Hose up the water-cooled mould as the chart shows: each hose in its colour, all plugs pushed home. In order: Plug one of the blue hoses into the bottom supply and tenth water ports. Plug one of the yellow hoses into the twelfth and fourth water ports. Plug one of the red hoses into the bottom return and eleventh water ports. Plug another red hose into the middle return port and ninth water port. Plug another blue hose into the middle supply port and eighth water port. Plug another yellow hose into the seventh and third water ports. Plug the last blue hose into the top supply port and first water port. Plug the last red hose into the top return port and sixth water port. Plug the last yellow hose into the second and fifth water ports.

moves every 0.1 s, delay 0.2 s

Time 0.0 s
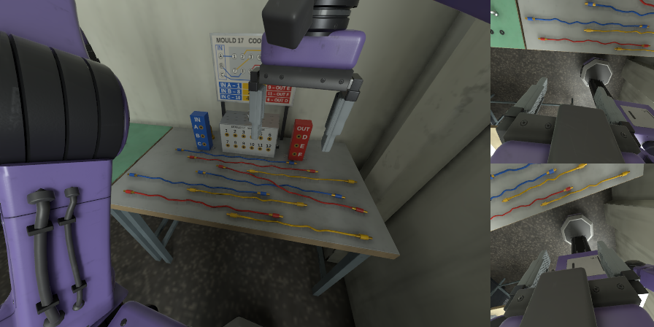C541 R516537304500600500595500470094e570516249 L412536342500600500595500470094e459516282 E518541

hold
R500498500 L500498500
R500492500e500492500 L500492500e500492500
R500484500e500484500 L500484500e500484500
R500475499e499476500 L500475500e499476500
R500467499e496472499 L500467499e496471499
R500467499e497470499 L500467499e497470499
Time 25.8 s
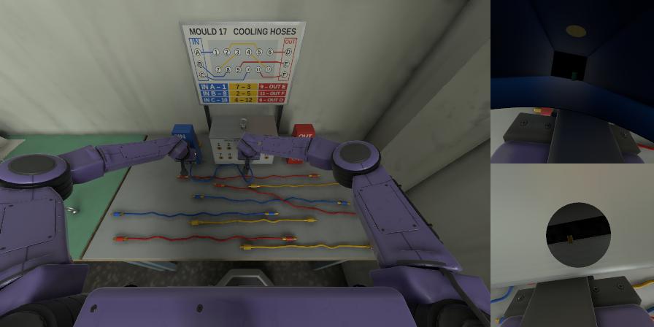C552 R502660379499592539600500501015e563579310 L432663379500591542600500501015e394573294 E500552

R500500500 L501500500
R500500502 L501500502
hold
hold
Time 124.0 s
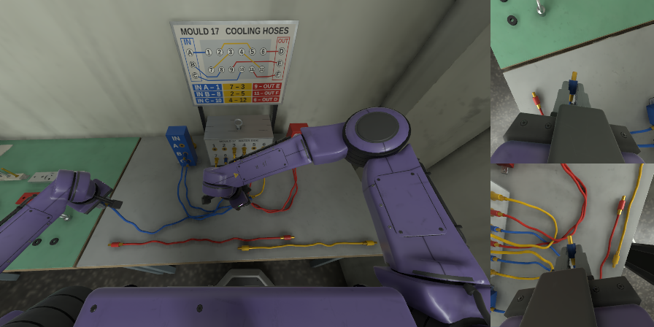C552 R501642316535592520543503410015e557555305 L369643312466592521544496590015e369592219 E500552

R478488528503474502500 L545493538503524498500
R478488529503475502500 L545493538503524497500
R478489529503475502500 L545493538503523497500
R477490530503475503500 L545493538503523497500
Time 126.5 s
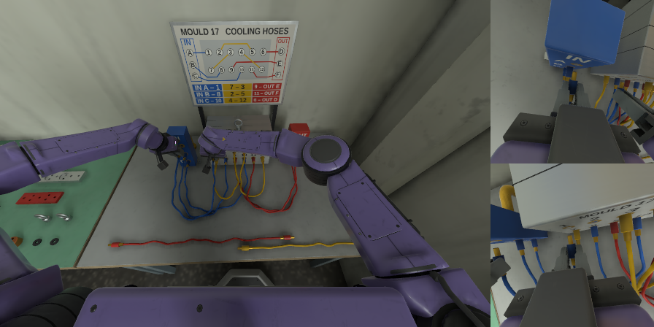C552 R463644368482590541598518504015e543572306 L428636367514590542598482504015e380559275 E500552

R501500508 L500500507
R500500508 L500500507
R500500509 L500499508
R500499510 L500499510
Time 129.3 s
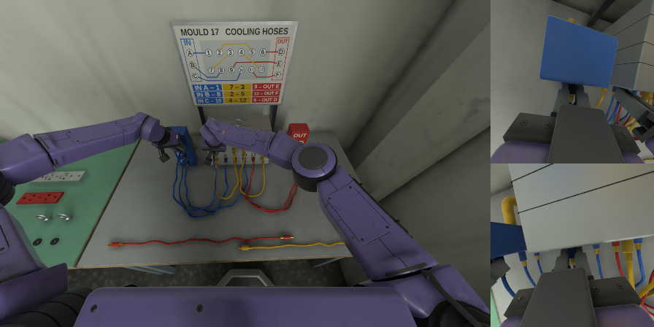C552 R463644377482590539598518505024e537576305 L427636375515590541598482503017e384559281 E500552

R500499499500500500500 L500499499
R501492495 L500491495
R502483489500501500500 L499482489500499500500
R509474479500504499500 L495474477500495501500
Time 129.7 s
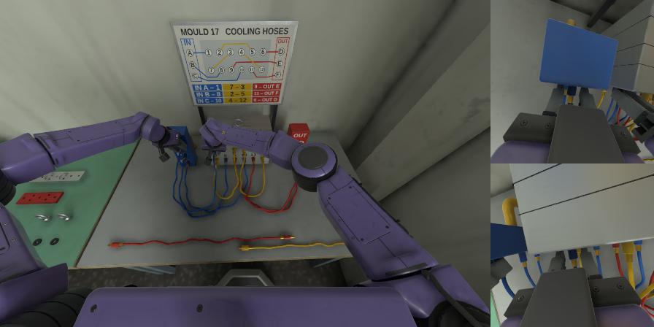C552 R463644377482590540598517505031e537576304 L427636375515590541598482503031e384559281 E500552

R517471469500509499500 L489472465500491501500
R529478460500515498500 L481479456500484502500e475497461
R538487455499520498500 L474488451499480502500
R544495453499523497500e535471500 L470496448499476503500
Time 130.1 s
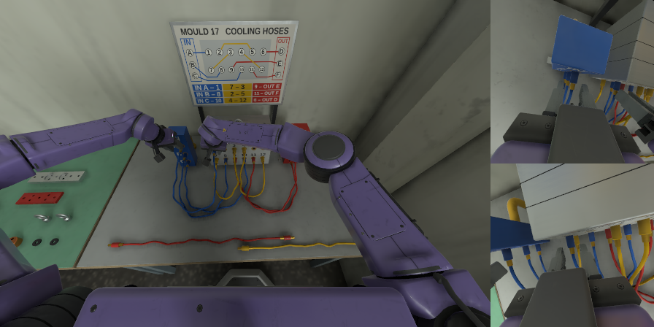C552 R466636370485590541599517499031e543569305 L425628368512590542598483509031e381556275 E500552

R546499453498525497500 L468499448498475503500
R547500453498526497500 L468500447498474503500
R548501452498526497500 L468501446498473503500
R548501451498526497500 L468502446498473503500
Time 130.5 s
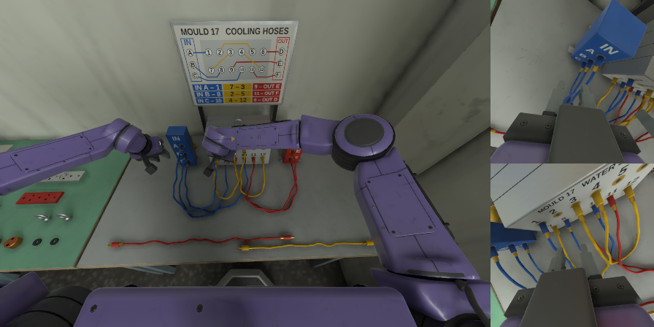C552 R478634356497591542596515476031e554559306 L416626352499590543594486532031e372558261 E500552

R548502451498526497500 L468504446498473502500
R547504451498527497500 L469508447497473502500
R546509452498527497500 L470514449497473502500
R545514453497527497500 L472521450497474502500
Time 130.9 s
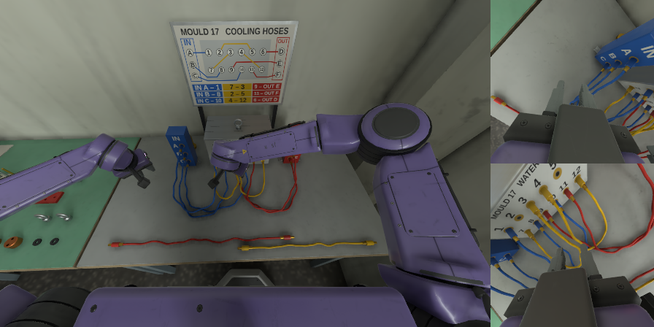C552 R493634341510591540586512451031e562552305 L405627335485591539581488557031e366569247 E500552

R544519454497526497500 L473527452497474502500
R543523455497526497500 L473531452497473502500
R542527454497526497500 L473534453496473502500
R542529454497526498500 L473535453496473502500
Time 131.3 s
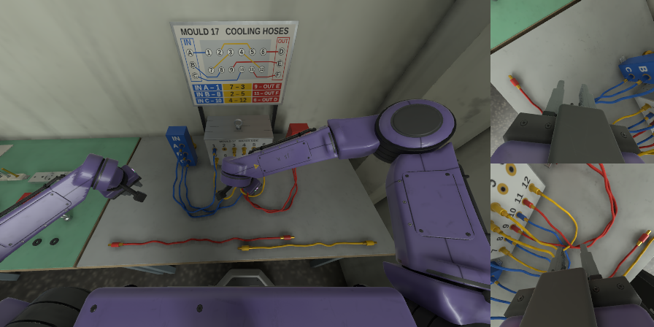C552 R507639327523592533569509428031e568550303 L397633320474591532562491578031e366586234 E500552

R541529454497526498500 L474536453496473502500
R541530455497526498500 L474536453496473502500
R540529455497526499500 L474536453496473502500
R540529455497526499500 L474536452496473501500
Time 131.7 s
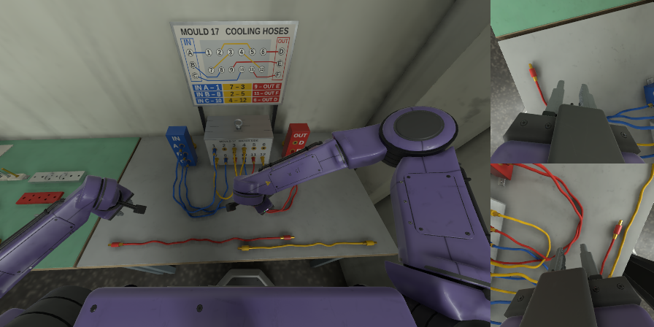C552 R520647313532592523547505412031e574553304 L389644306466592520538494592031e369595222 E500552

R538528456497525499500 L475535453496474501500
R533525460497522499500e525525497 L479531458497477500500e516511470
R527521467497518499500 L483526465497481501500e514510476
R520515476498513500500 L488519475498486500500e511507483
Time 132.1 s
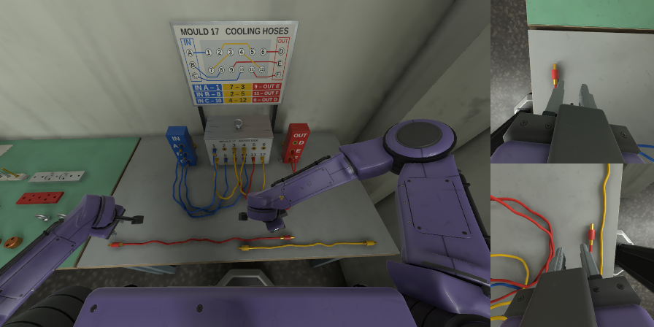C552 R532656299538592510521502402031e580560304 L381655292462592506511498599031e373599210 E500552

R513510484499509500500 L492512483498491500500e507504489
R508505491 L495507491499495500500
R503502496
hold
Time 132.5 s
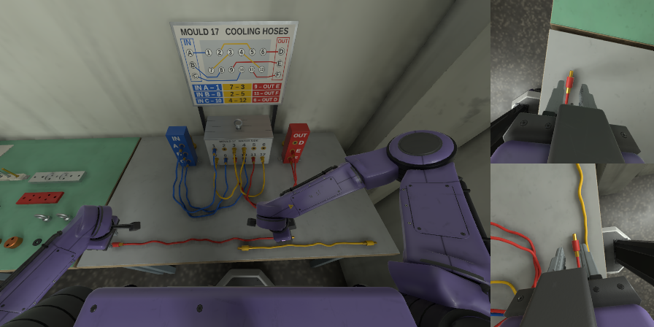C552 R538661292539592503507501400031e586566303 L377661284461592499496500600031e377602204 E500552

hold
hold
R501507499500501500492 L500508499500500500503
R502514498 L500517499
R502520497 L500526498
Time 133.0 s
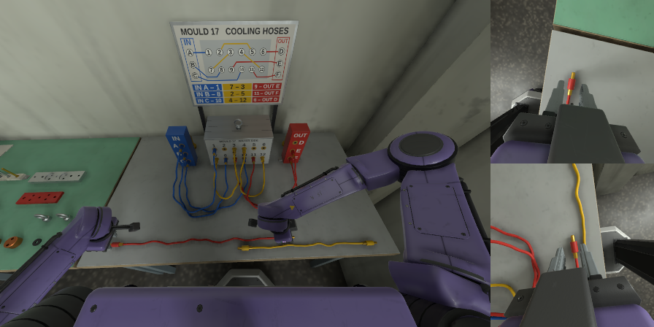C552 R539661291539592503506500400031e587566303 L377661283461592498494500600031e378602203 E500552

R501521498 L500528499
R501518499500501500500 L500525499
R500514499 L501519500
R500509500
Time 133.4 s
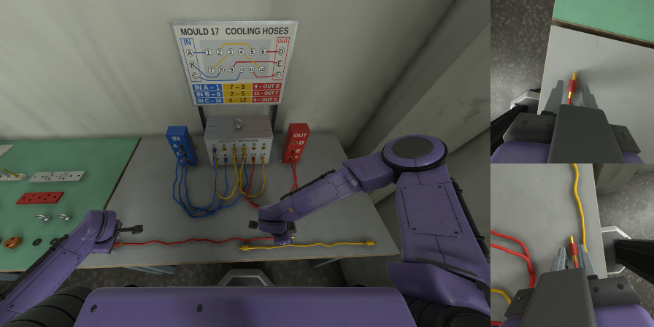C552 R539666290539592502505500400023e586570303 L377667283461592497494500600034e378604204 E500552

R500505501
R500502502 L500502500
R500501502
R500503502
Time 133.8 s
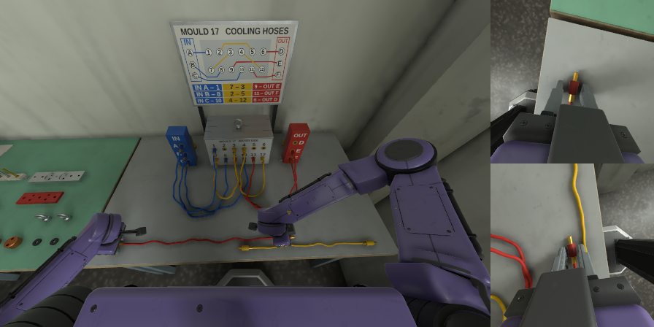C552 R539670290539592502504500400023e585572304 L377672283461592498494500600034e379605204 E500552

R500506501
R500507500
R500507500
hold
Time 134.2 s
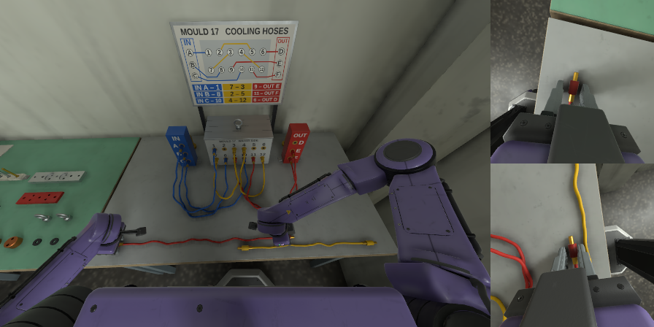C552 R539671291539592502504500400023e585573304 L377672283461592498494500600034e379605204 E500552

hold
hold
R500501500500500500477 L500501500500500500466
hold
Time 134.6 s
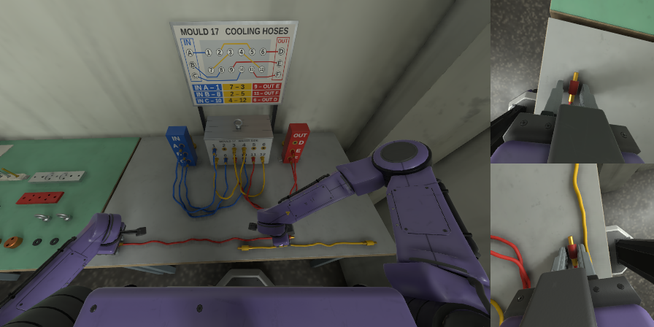C552 R539673291539592502504500400023e585574304 L377672283461592498494500600034e379605204 E500552

hold
R500501501
R500500502500499500500 L500500502500501500500
R499497507500497500500 L501496509500504500500e498501506
R497493513500495500500 L502490519500507500500e493499514
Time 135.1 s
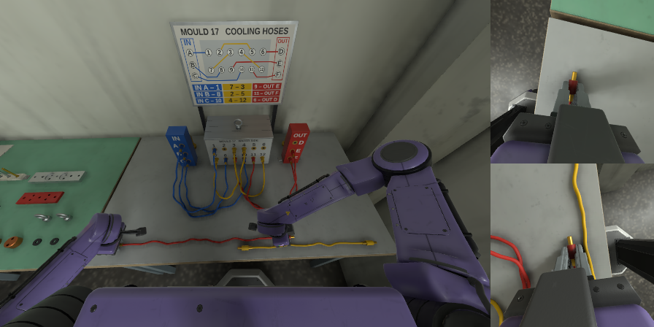C552 R539673291539592502504500400015e585574304 L377672283461592498494500600015e379605204 E500552

R495487522500492500500 L503481532500512500500e487496524
R494482529500489500500 L506474540500515500500e483491533
R493478535500487500500 L512468545500519500500e481487538
R493476537500485500500 L520464546501520500500
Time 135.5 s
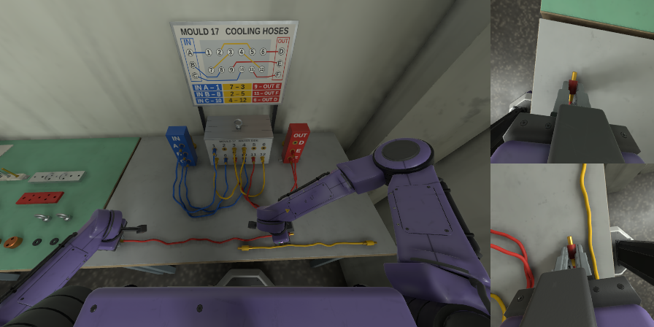C552 R539671294539592503508500400015e584572304 L377670287461592500501500600015e377605207 E500552

R495476536500484500500 L532461541502522500500
R498477534501483500500 L543458536503522499500
R501478530502482500500 L551456531503523499500
R505479527503481500500 L556455528503523499500
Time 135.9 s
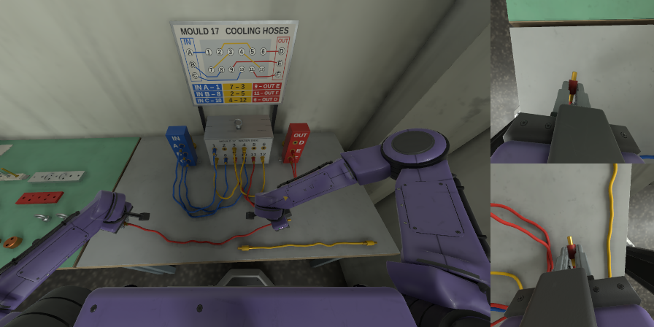C552 R537664305538592509523500403015e584565303 L382659301462592509521500598015e371600220 E500552

R507480524503480501500 L557455527503523499500
R508480523503480501500 L558457526503523499500e494419558
R508480522502480501500 L560462525503522498500e506406561
R508480522502481501500 L565469525502522498500e517410563
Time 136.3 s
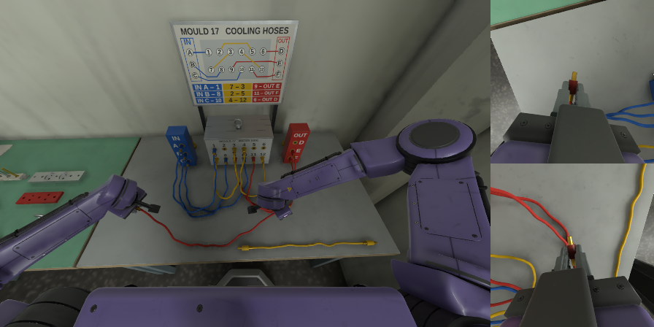C552 R537657314535592519542502409015e586558301 L399646311466592521545496589015e366588234 E500552

R508481522502480501500 L572479524502523497500
R508481522502480501500 L576488524502523497500
R508480522503480501500 L579495524502524496500
R507480522503480501500 L579498523502524496500
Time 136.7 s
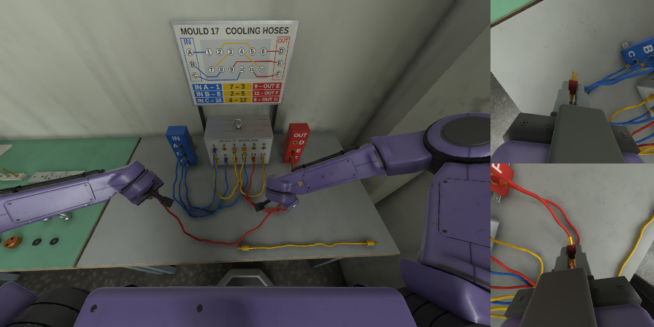C552 R540651321529592528561505421015e592552297 L417635319472591531564494576015e369560254 E500552

R507480522502481502500 L579500523502524495500
R507480521502481502500 L579500522502523495500
R507480521502481502500 L579500522502523495500e542496546
R507481522502480502500 L579500522501523496500e545500544
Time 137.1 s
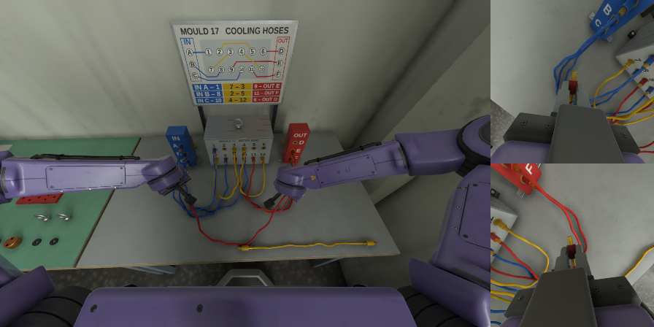C552 R542645328521591535576508436015e598548291 L441633327482591538581491558015e382549272 E500552

R508482524502480502500 L579500522501523496500
R509484527502480502500e523505481 L578501523501522496500
R511486531502480502500 L577502525502520496500
R513490534501480502500 L575504529502518496500
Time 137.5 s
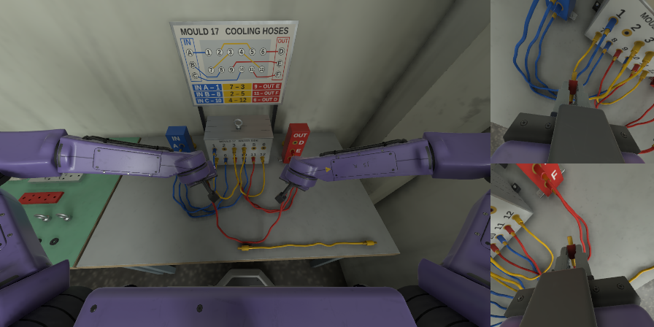C552 R544639335510591540588510454015e605546285 L465634334495591542592488537015e396547287 E500552

R516493540501480503500 L572507533501515497500
R517495544501480503500 L568510537501512497500
R519497547501480503500 L565512540501509497500
R519498548502481503500 L564514542501507497500
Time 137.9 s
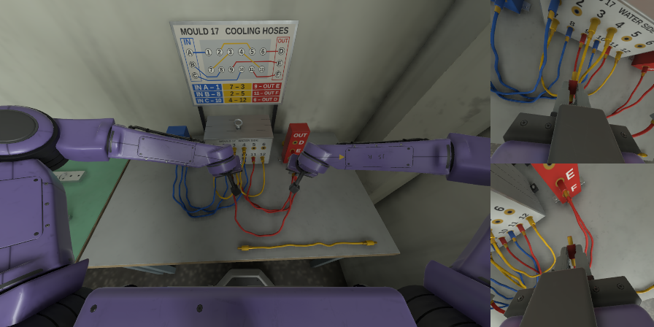C552 R548635345499591542596513474015e611549281 L487635343506590543597485517015e411549297 E500552

R518500547502483502500 L562514543501506498500
R515501545502485502500 L559514543501505498500
R510501538501489501500 L547512542501504498500
R506502531 L533510539501503498500
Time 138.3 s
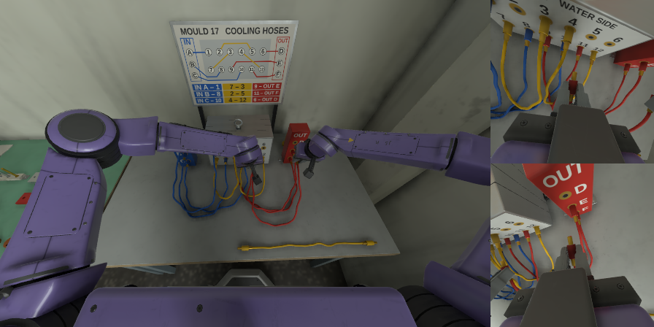C552 R553635360488590542599516494015e613552281 L507639355511590542598484509015e429556304 E500552

R502502521 L518508531
R500501514 L507505522
R499500507 L502503513
hold
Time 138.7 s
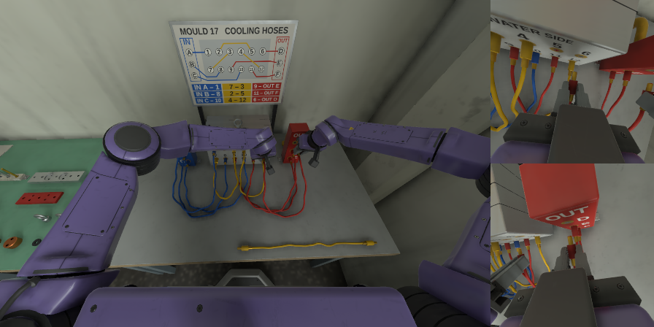C552 R556636370483590541598517504015e610555284 L520642367514590542598483505015e443565306 E500552

L500500503500500500500
hold
R500500500
hold
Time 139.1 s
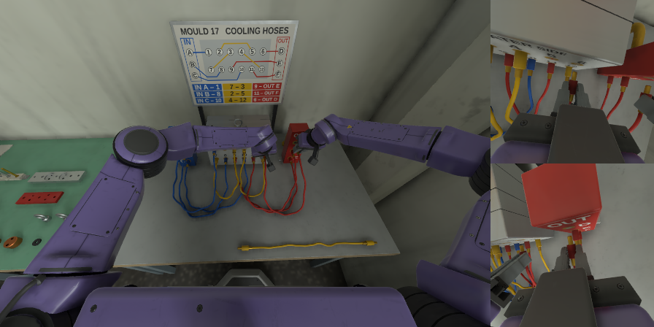C552 R556636372483590541598517504015e610555286 L521643371514590542598482504015e445567306 E500552

hold
R500499502499499500500 L500500502
R500499505 L500500504499501500500
R500499507498499500500 L500500506
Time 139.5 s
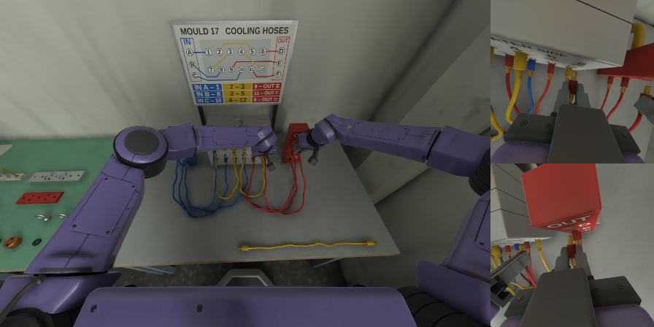C552 R556636372483590541598517504015e610555286 L520643371514590542598482505015e445567306 E500552

R500499508 L500500507499501500500
R500499508 L500500507
R500500508 L500499507
R500500508 L500499508
